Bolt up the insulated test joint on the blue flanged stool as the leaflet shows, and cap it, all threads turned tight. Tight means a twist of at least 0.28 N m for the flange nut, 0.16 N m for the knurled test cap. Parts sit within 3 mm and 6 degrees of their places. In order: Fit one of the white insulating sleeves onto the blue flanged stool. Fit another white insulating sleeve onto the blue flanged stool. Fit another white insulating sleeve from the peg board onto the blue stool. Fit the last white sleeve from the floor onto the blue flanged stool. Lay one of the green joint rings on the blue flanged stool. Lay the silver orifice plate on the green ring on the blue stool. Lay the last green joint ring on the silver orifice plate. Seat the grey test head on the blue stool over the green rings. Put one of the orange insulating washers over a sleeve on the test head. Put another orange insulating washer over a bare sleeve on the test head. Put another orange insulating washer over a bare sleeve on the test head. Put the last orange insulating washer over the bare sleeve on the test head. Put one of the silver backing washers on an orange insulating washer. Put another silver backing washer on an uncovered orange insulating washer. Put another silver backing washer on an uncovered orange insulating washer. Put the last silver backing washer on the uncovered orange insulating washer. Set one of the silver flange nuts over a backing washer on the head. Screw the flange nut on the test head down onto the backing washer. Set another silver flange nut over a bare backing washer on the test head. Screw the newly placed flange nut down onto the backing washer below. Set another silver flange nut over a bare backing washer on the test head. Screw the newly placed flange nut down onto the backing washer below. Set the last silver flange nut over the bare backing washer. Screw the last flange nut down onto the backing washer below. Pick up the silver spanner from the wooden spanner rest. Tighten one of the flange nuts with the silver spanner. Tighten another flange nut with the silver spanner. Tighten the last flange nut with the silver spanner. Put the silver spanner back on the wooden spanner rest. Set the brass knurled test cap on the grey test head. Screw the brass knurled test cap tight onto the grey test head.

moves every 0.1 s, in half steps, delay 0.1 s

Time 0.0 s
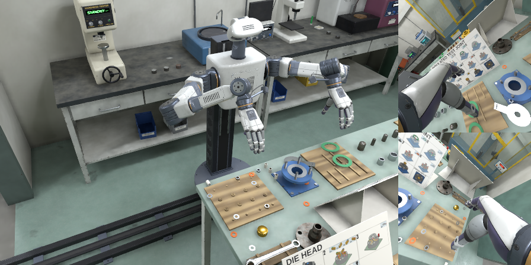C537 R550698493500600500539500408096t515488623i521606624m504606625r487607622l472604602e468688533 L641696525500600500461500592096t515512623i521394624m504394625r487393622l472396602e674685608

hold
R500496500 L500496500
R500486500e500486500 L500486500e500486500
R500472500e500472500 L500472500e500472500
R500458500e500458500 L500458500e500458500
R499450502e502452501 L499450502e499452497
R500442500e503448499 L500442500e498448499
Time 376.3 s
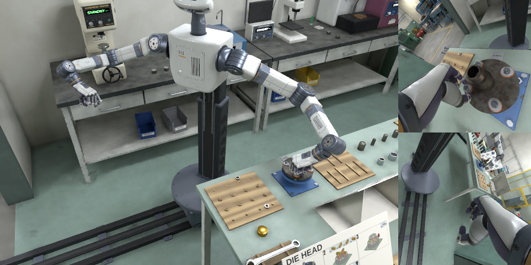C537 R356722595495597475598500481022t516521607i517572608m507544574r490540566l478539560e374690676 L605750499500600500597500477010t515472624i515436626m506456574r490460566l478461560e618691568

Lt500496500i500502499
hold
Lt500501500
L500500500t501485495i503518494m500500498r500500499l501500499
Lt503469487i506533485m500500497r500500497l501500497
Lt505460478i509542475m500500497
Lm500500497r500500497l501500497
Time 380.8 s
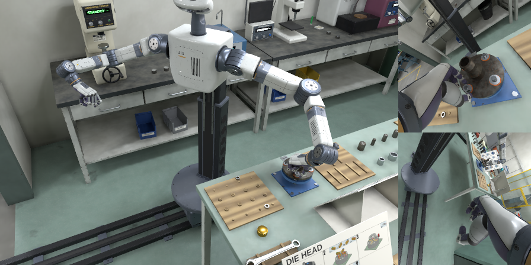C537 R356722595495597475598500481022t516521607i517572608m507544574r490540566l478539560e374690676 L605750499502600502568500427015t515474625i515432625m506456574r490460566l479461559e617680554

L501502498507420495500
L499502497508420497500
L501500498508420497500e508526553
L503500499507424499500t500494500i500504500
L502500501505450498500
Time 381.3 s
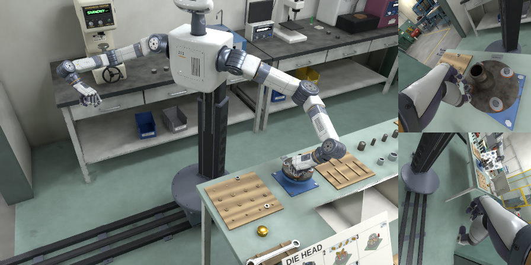C537 R356722595495597475598500480022t516521607i517572608m507544574r490540566l478539560e374690676 L605750499501599511599500487015t515474625i515432625m506456574r490460566l479461559e619687565

L500500500502478501500t500494500i500505500
Lt500494500i500505500
L498500499500500500500t500499500i500505500
Lt500491497i501507498m500500499
L500502500500504500500m500500498r500499499l500500499
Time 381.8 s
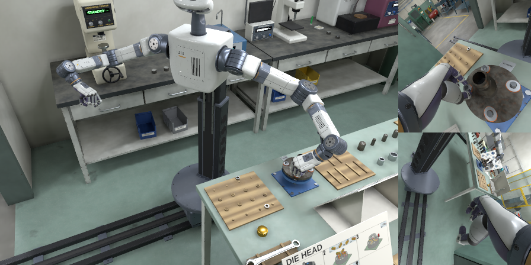C537 R356722595495597475598500481022t516521607i517572608m507544574r490540566l478539560e374690676 L605750499500599512600500503007t515469625i515437626m506456574r490460566l479461559e619688568

L500502500500514500500t500488497i501509498r500499498l500500498
L500500500500526500500t500488497i501510497m500500498
L498500499500534500500t500487497i502512497m500500498r500500498
L498502499500536500500t500486496i502513496m500500498r500500498l500499499
L499502502500536500500t499485495i502514495l500499499
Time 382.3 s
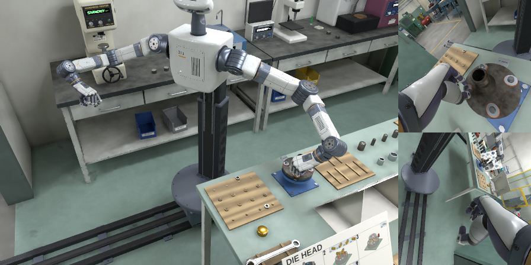C537 R356722595495597475598500481022t516521607i517572608m507544574r490540566l478539560e374690676 L605750498502599512599500485006t517467625i515437626m506456571r490459563l479461557e619686562

L499500502500536500500t497484495i502515495m500500498e497478470
L499500502500536500500t497483494i503516495r500500499l500500499
L499500502500536500500t497482494i503517494
L499500502500536500500t496481493i503519493
L499500502502536501500t496480493i503520493r500499499
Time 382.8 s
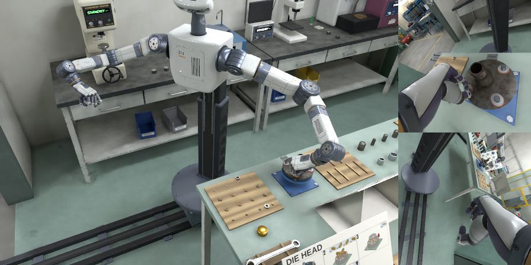C537 R356722595495597475598500480022t516521607i517572608m507544574r490540566l478539560e374690676 L605750498505599510590500457005t518467625i515437626m507456569r490459562l478460556e618681555

L499500502501536498500t497479492i504521492m500500499l501500499
L499500502501536498500t496478492i504522492
L499500502500536500500t496477491i504523491r500500499
L499500502500534500500t495475490i504524490m500500499
L498500499500522500500i505525490e497484488
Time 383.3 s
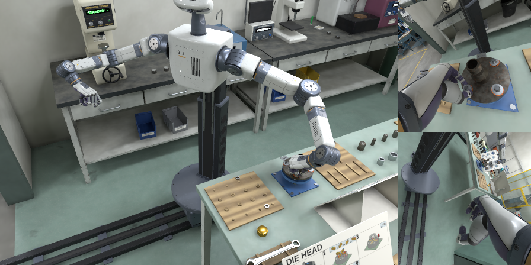C537 R357722595495597475598500481022t516521607i517572608m507544574r490540566l478539560e374690675 L606750499509599509573500432004t518467625i515438625m507456568r490459561l479460555e616678550

Lt498474490i505525490m500500499l500500499
L495500496t498473489i505525489r499500499
L495500496499500502500t498479492i504520492
Lt499493498i501507498r500499500
Lt500501500i500499500r501500501l500500501
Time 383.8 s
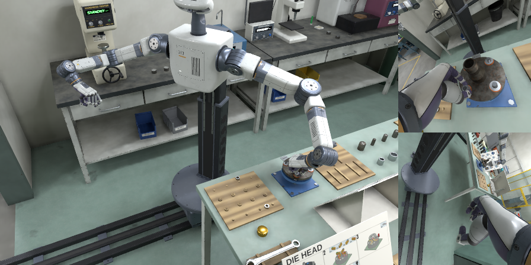C537 R357722595495597475598500481022t516521607i517572608m507544574r490540566l478539560e374690675 L606750499509599509568500427003t517466625i516439625m507456567r490459560l479460554e616677549

Lt499503500i499497500
Lt498505500i499495500
Lt497507500i499494500m500500502r500500502l500500502
Lt497506499i500494500m500499503r499501503l501501503
Lt498503499i500499500m500499503
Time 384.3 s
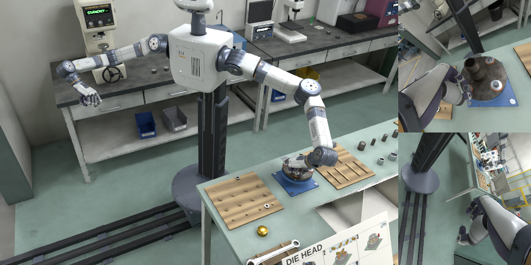C537 R356722595495597475598500480022t516521607i517572608m507544574r490540566l478539560e374690676 L605750499509599509568500427014t516473625i515432625m507456569r491459562l478460556e616677549

Lt499500500m500500502r499500502l500500502
Lm499500502r500500502l500500502
Lr500500502
Lm500500502
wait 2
L497476501500498500500m500501501
L488452503500494500500
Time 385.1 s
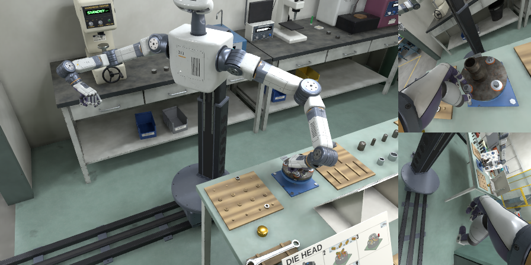C537 R356722595495597475598500481022t516521607i517572608m507544574r490540566l478539560e374690676 L605750499509599509569500427016t515475625i515432625m506455573r490460566l479461560e616677549

L463442509497482501500m500501501
L437450516496468503500
L416470522496460503500
L406486521496458503500e506540552
L400498523496458503500e503538550
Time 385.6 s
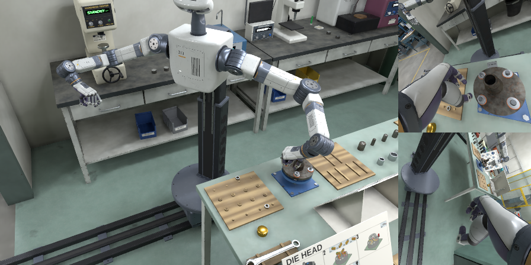C537 R357722595495597475598500480022t516521607i517572608m507544574r490540566l478539560e374690676 L592739502506600508583499444015t515475625i515432625m507457574r490460566l479461560e619684561

L400500523496458503500i500499500e502534547
L399502525496458505500
L398506524496456505500
L403516522494458504500
L406528519495458502500
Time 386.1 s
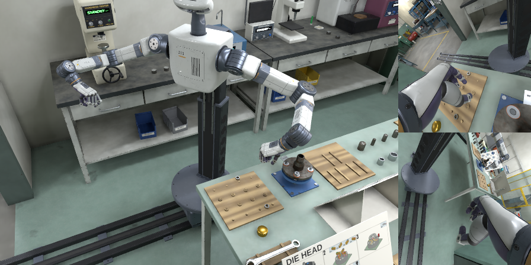C537 R357722595495597475598500481022t516521607i517572608m507544574r490540566l478539560e374690675 L567740508502600505597499476015t515475625i515431625m507457574r490460566l479461560e618693571

L413544520495458502500
L418556518495458502500
L425562517495460502500e486532533
L432558516495464502500t500501500e487528527
L450544512496474500500
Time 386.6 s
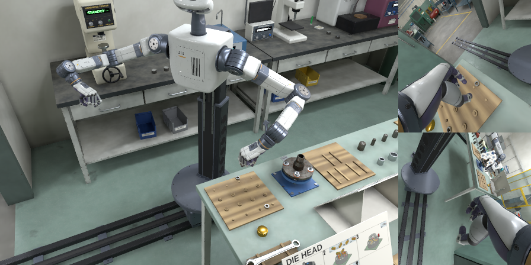C537 R356722595495597475598500481022t516521607i517572608m507544574r490540566l478539560e374690676 L548751512500600502599499511015t515475625i515431625m507457574r490460566l479461560e616700579

L468530507497484501500
L485514504497492501500
L495508502
hold
hold
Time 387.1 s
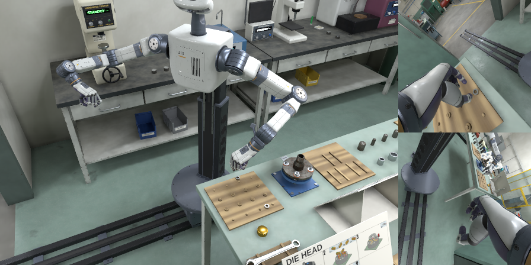C537 R357722595495597475598500481022t516521607i517572608m507544574r490540566l478539560e374690676 L542756514500600500598500521016t515475625i515431625m507457574r490460566l479461560e614703581

hold
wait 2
L500516500
L500534500
L500552500
L501560498
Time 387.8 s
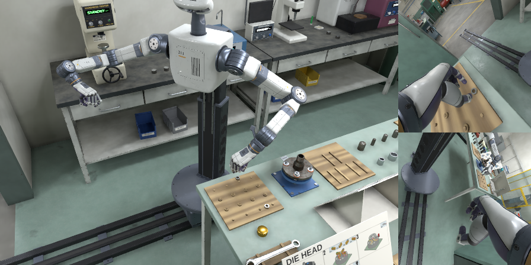C537 R356722595495597475598500481022t516521607i517572608m507544574r490540566l478539560e374690676 L542762514500600500598500521016t515475625i515431625m507457574r490460566l479461560e613704581

L500554500
L502542501
L500522500
hold
hold
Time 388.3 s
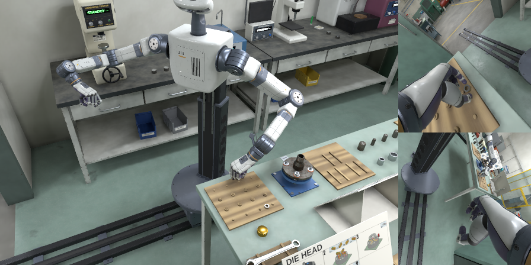C537 R356722595495597475598500481022t516521607i517572608m507544574r490540566l478539560e374690675 L542770513500600500598500521017t515476625i515431625m507457574r490460566l479461560e611707581

Lt500493500i500505500
hold
Li500505500
Lt500493499i500505500
Lt500494499i500505500
Lt500497500i500506500
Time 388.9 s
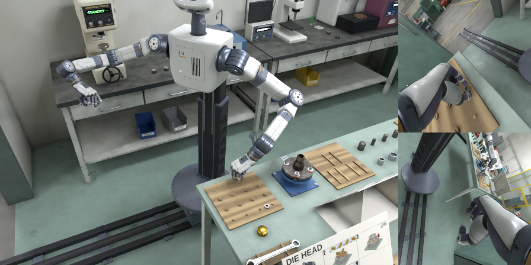C537 R357722595495597475598500481022t516521607i517572608m507544574r490540566l478539560e374690676 L542770514500600500598500521008t515470625i515437626m507457574r490460566l479461560e611707581

Lt501494498i501507498
Lt501487496i502512496m500500497r500500497l500500498
Lt502481493i503517493l501500497
Lm500500497r500500497
Lt502482494i503518493m500500497r500500497l501499497
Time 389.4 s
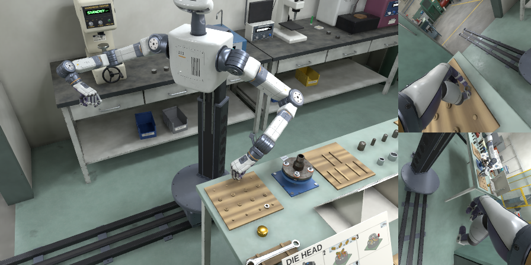C537 R356722595495597475598500480022t516521607i517572608m507544574r490540566l478539560e374690676 L542770513500600500598500521004t515467624i515439626m507457572r490460563l479461557e611707581

Lm500500497
Lm500500497r500500497l500500498
Lm500500497r500499497l500500498
L502492501
L502472501m500500497r500499498l500499498
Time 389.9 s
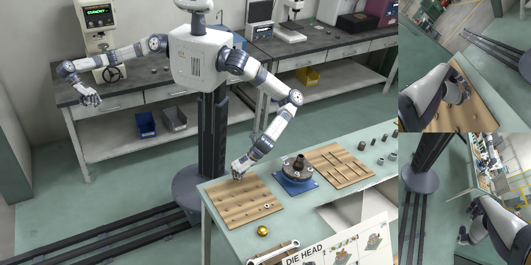C537 R356722595495597475598500481022t516521607i517572608m507544574r490540566l478539560e374690676 L542770514500600500598500521004t515467624i515439626m507456567r490459559l479460554e611707582

L509446500500498500500
L522420500500496500500m500500497r500499498l500499498
L541408502500492500500
L557402505500490500500
L570410507500486500500m500499499r499499499l500499500e512478550
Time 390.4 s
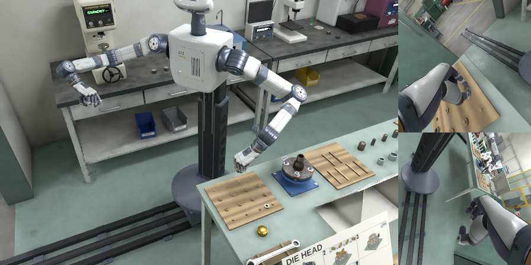C537 R356722595495597475598500480022t516521607i517572608m507544574r490540566l478539560e374690676 L547754514500600500597500525004t515467624i515439625m507456563r490458556l478459551e616700586

L580420505500486500500e494506555
L589442505500486500500e485520555
L599462506500486500500e474532550
L609486508503486499500e478522545
L614502508503486499500
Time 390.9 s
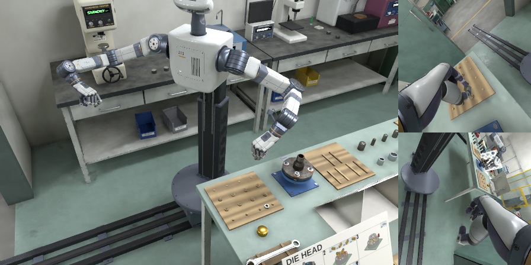C537 R356722595495597475598500480022t516521607i517572608m507544574r490540566l478539560e374690676 L569738515500600499593501536005t515467624i515439625m507455563r490457556l478458551e613704599

L616516509503486499500
L612524507500486500500e481522522
L592526507500488500500e479528512
L564522504e487520505
L537512502501496498500
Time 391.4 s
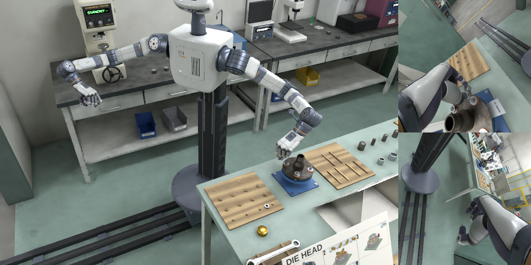C537 R357722595495597475598500480022t516521607i517572608m507544574r490540566l478539560e374690676 L594743517499600500589501546005t515467624i515439625m507455563r490457556l478458551e610707604

L515506501
L504502500
hold
hold
hold
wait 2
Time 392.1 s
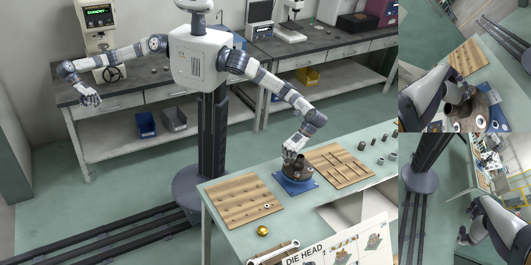C537 R357722595495597475598500481022t516521607i517572608m507544574r490540566l478539560e374690676 L598744517500600500588500547005t515467624i515439625m507455563r490457556l478458551e610707604

L500502500
L500508500
L499512497
L499512497
L501514498
L500516500
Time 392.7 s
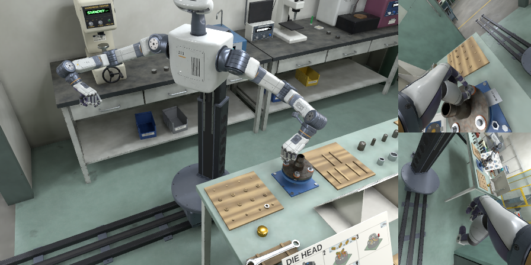C537 R356722595495597475598500481022t516521607i517572608m507544574r490540566l478539560e374690676 L598746517500600500588500547005t515467624i515439625m507455563r490457556l478458551e609708604

hold
hold
L500500500
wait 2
L500500500500514500500
L500500500500528500500
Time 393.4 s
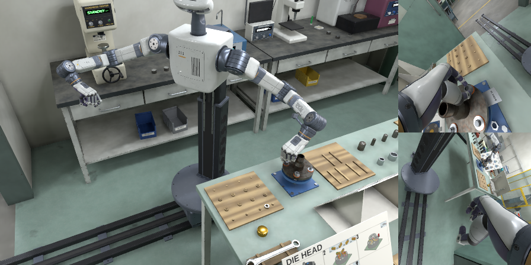C537 R356722595495597475598500481022t516521607i517572608m507544574r490540566l478539560e374690675 L598748517500600500589500545005t515468624i515439625m507455563r490457556l478458551e609708604

L500500500501538498500
L500500500500536500500t500487496i502514495
L500500500500526500500t500496499i501505499
Lt500501500i500499500
Lt500503500i500497500
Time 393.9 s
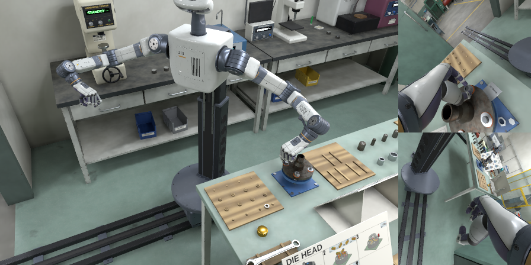C537 R356722595495597475598500481022t516521607i517572608m507544574r490540566l478539560e374690676 L598748517500600500597500523007t516469624i515438626m507455563r490457556l478458551e612705598

Lt500505500i500495500
Lt500505500i500494500m500501505r500500503l501502503
Li500496500m500501504r500501504l500501503
Lt500501500m499500506r500502507l500501504
Lm499500506r500501504
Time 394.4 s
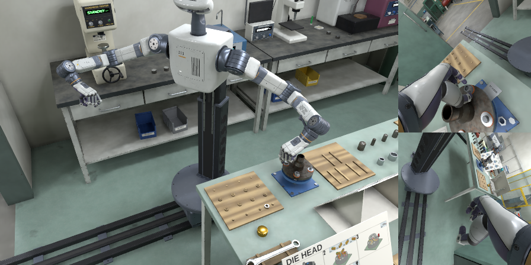C537 R357722595495597475598500481022t516521607i517572608m507544574r490540566l478539560e374690675 L598748517500600500597500523015t515474624i515432626m507456567r490458559l478459554e612705598

Lm500500503r500499503
Lm500500502r500500502l501500502
Lm500500502r500500502
hold
Lm500500502r500500501l500500501
L500494500500496500500m500500502r500501501
L500484500500488500500
